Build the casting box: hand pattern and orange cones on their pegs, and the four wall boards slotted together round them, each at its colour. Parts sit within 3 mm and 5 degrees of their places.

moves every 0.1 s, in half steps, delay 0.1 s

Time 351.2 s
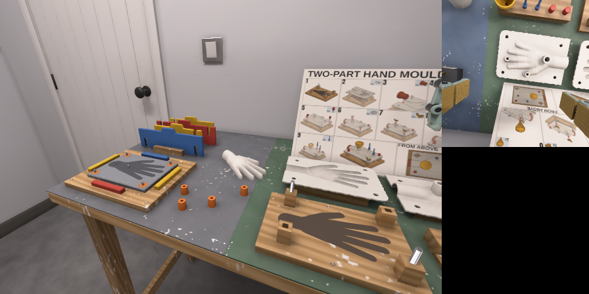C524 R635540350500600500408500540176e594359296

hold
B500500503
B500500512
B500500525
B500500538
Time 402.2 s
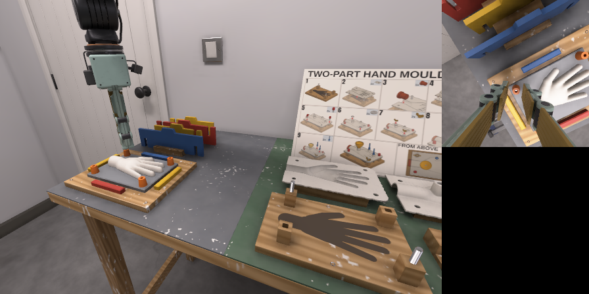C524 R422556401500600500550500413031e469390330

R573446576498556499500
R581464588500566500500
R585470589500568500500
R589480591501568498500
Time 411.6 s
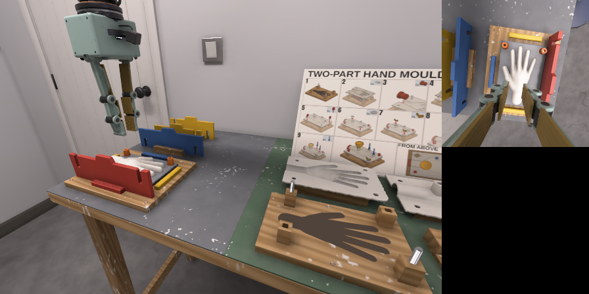C524 R433540385500600498461498408030e479373316

R531514624
R529516623
R528518621
R527520607
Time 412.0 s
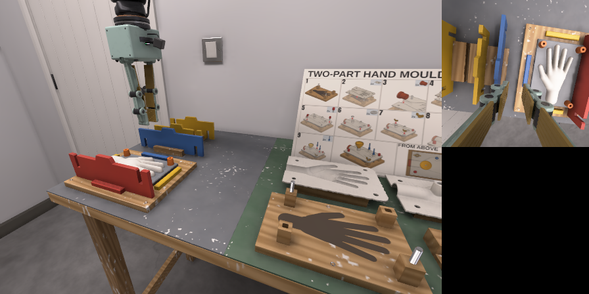C524 R439542412500600497460498408030e483384332

R523522589
R515520560
R508518535
R503510514
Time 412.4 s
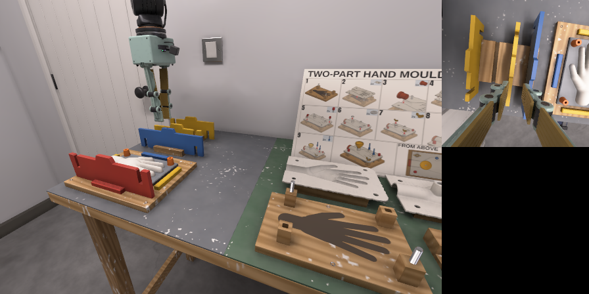C524 R444546431500600497460498408030e485395344

hold
hold
hold
R500516500
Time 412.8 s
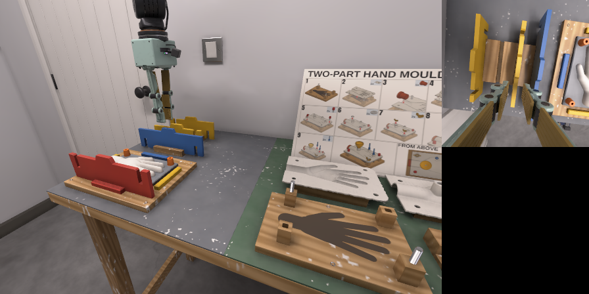C524 R444547433500600499461499408030e485396345

R500530500
R500548500
R498554499
R500546500
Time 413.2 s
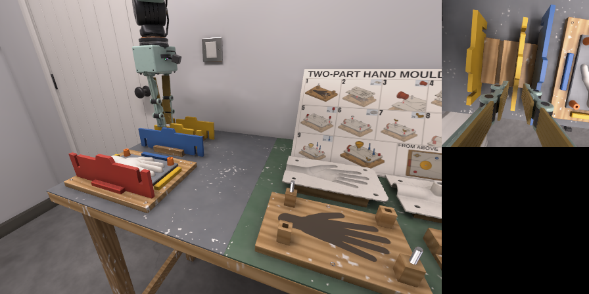C524 R444553433500600499460500408030e484399347

R500528500
R500512500
hold
hold
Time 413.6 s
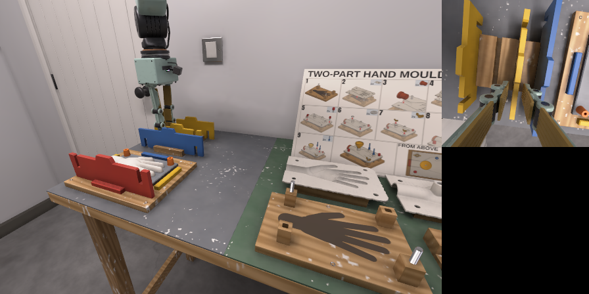C524 R444560433500600499460500408030e482402349

R500498500502498501470
hold
R500500500500500500500
hold
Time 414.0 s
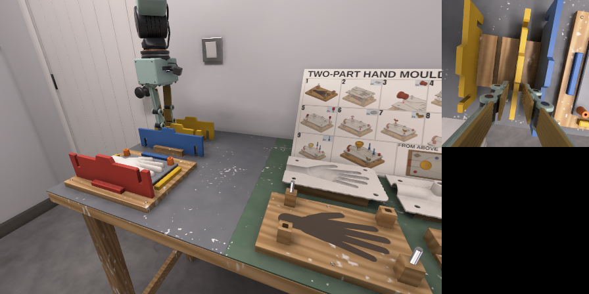C524 R444560433500600500461500408026e483402349

hold
hold
hold
hold
R500488500
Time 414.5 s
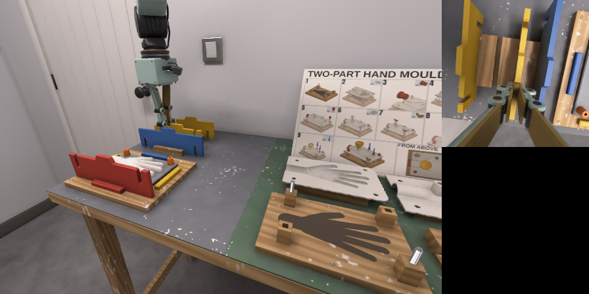C524 R444560433500600500461500408009e483402349

R500472500
R500446500
R499428497
R498422495
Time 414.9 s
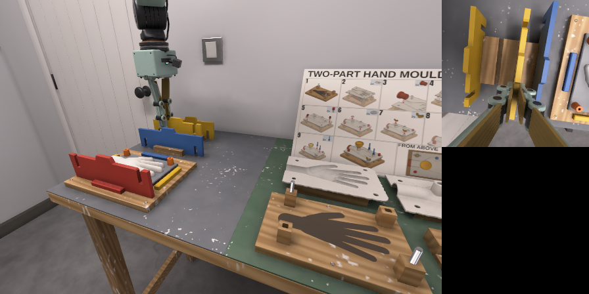C524 R444552433500600500461500408009e484398347

R497434492
R497456492
R498474493
R499488497
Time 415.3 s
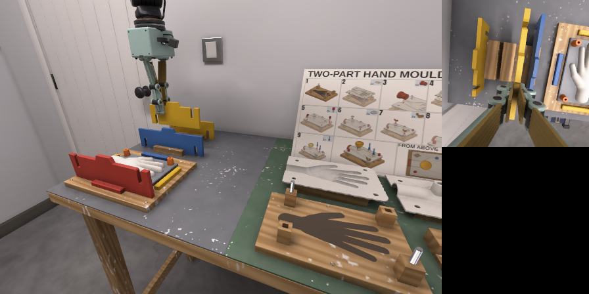C524 R444540431500600501461500408009e485391341

hold
hold
hold
R503490488
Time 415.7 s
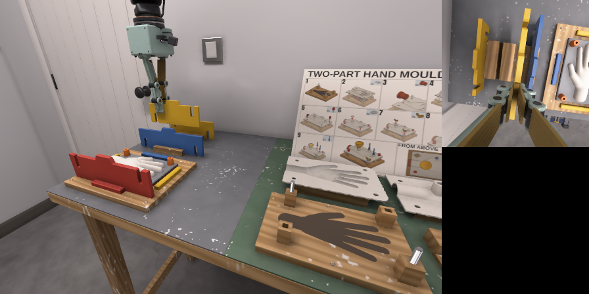C524 R443539431500600500461500408009e485391340

R504482469500496500500
R509476439500482500500
R512478415498464499500
R514480404498448499500
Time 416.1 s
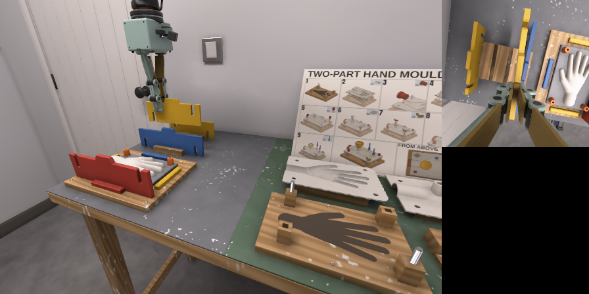C524 R445535422500600501470501405009e487385335

R511484406497438497500
R511490407495434496500
R512492408494432498500
R514492409494432498500
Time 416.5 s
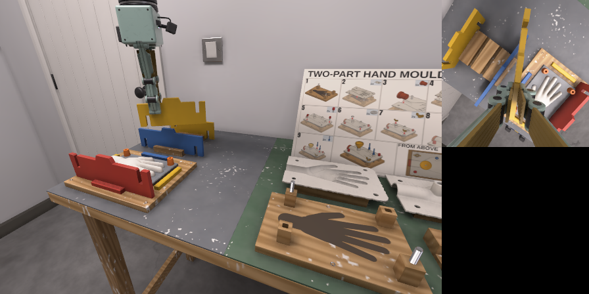C524 R447532401500600502516502401009e489372321

R513494406494434498500
R511498406496434499500
R512500408496434499500
R512504408496434499500
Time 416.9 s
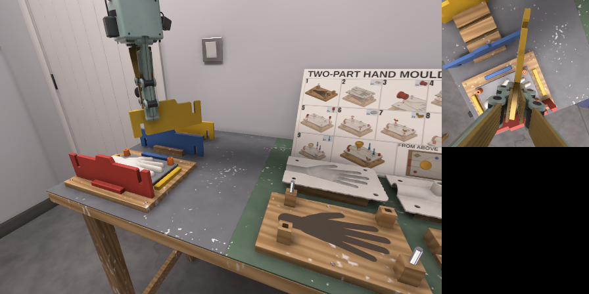C524 R450532381500600502563502422009e492364309

R512508408494436498500
R512514415496448499500
R509520422496462499500
R508524447496480499500
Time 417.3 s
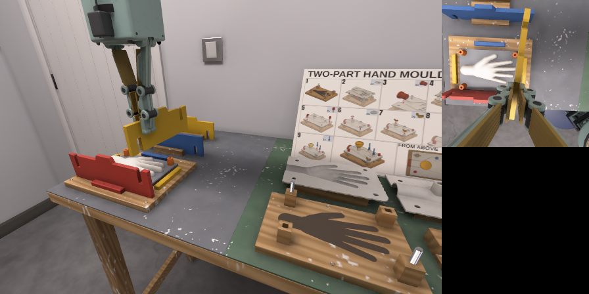C524 R453534361500600502590501456009e493358299

R504522474
R502514490
hold
R500500500500500500500
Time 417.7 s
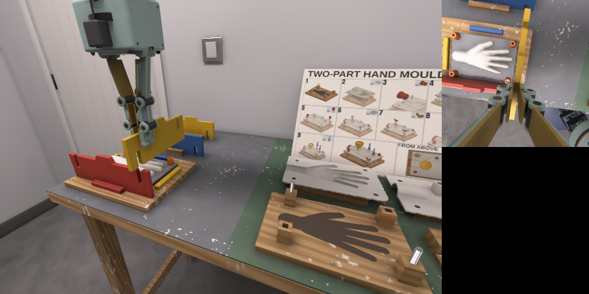C524 R454538355500600500592500461009e492358298

hold
hold
R499504502
R499510502
R499514502
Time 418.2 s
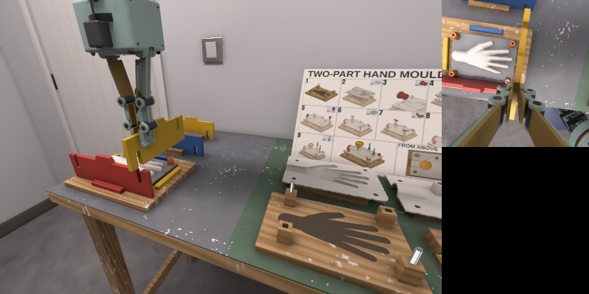C524 R454538356500600500592500461009e491358299

R500516500
R500522500
R500530500
R500532500
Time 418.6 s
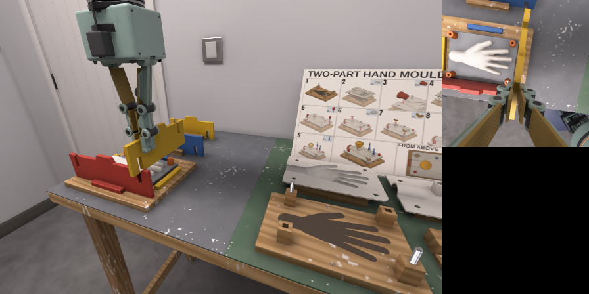C524 R454542356500600500592500461009e490360301

R500532500
R500532500
R500534500
R500534500
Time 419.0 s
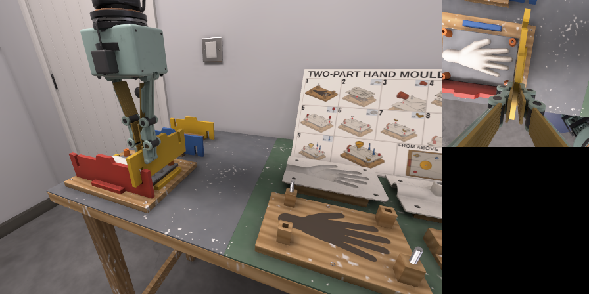C524 R453549356500600499592500461009e487363306

R500532500
R500528500
R500524500
R501518498
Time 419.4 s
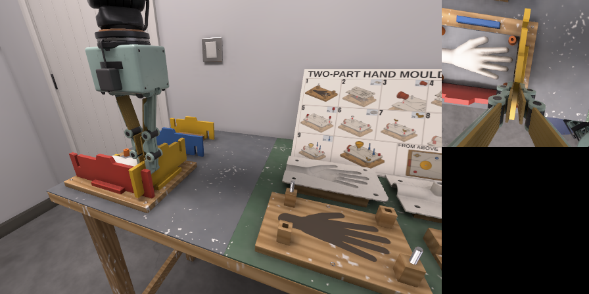C524 R453556356500600499592500461009e484367310

R500512500
R500508500
hold
hold
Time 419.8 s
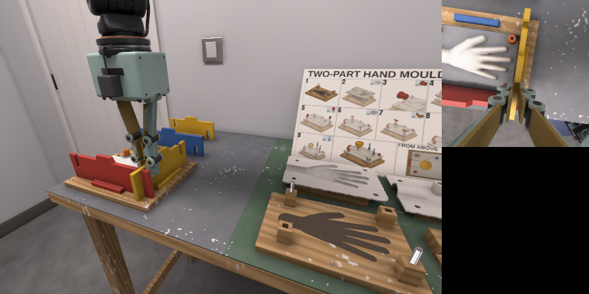C524 R453558356500600500592500461009e483368311

R500508500500500500515
hold
hold
hold
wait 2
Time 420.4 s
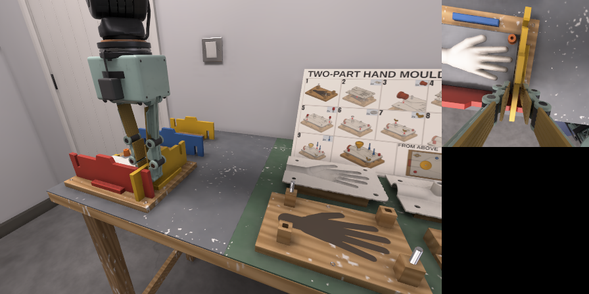C524 R453559356500600500592500461024e483369312

hold
hold
R500482500
R501460503500500500506
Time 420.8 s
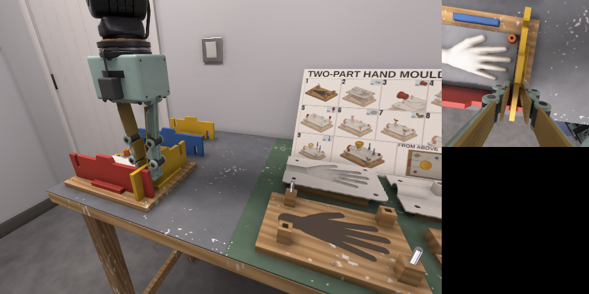C524 R453559356500600500592500461024e483369312

R502428507
R505408519500504500500
R514412551500522500500
R521432588498542499500
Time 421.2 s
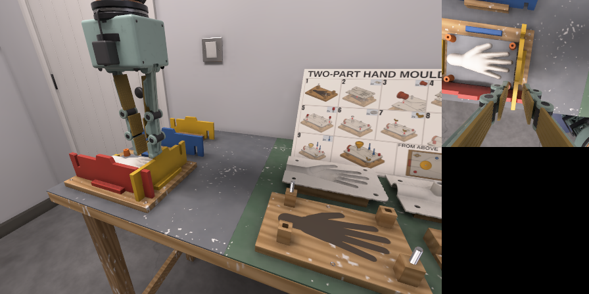C524 R454542359500600501591501458030e489361303

R527460612498556499500
R530480619498564499500
R533494625501568498500
R532504626503570499500
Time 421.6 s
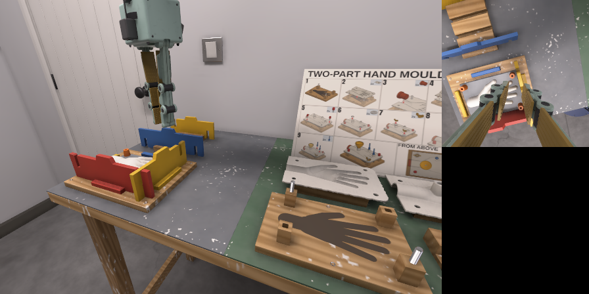C524 R460534382499600499565499424030e496362309

R531510624503570497500
R533516625503570497500
R533524625505568498500
R533526623507570498500
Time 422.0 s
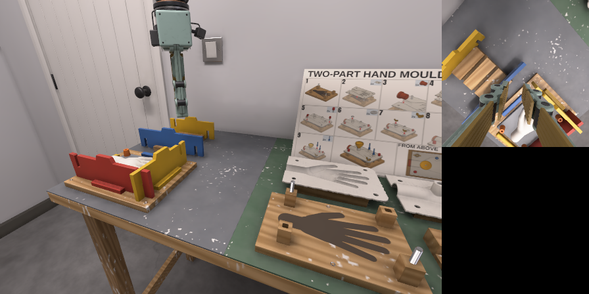C524 R467536409500600497518497402030e499372326

R531530622506568500500
R530532619504564500500
R528534608505548498500
R524534591507530498500
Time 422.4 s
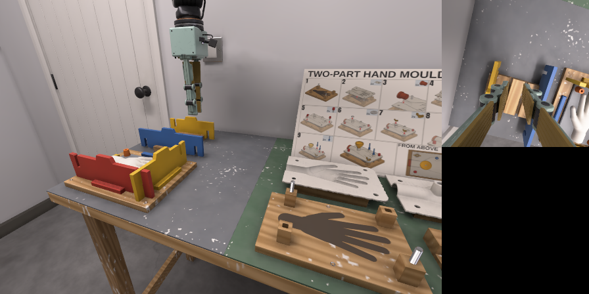C524 R474541435500600497470497405030e502387343

R516530562506516500500
R509522536
R505512515
hold
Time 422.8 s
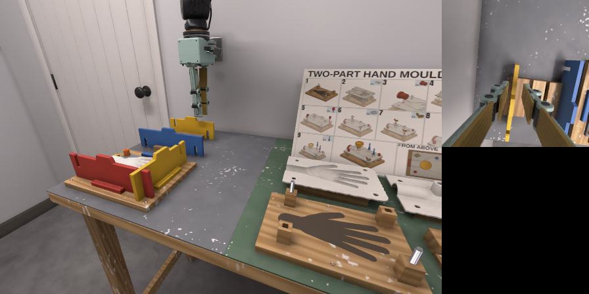C524 R476547446500600498460498408030e503397352

R500502500
hold
R500504500
R500516500
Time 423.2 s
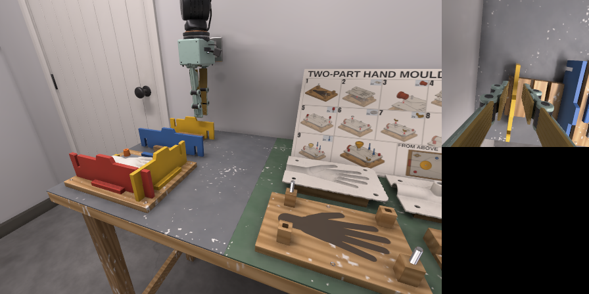C524 R477547446500600500461500408030e503397352

R500530500
R500546500
R500554500
R500544500
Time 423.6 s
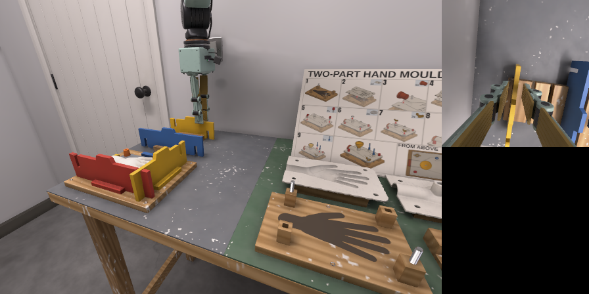C524 R477555446500600500461500408030e502399354

R500530500
R500512500
hold
hold
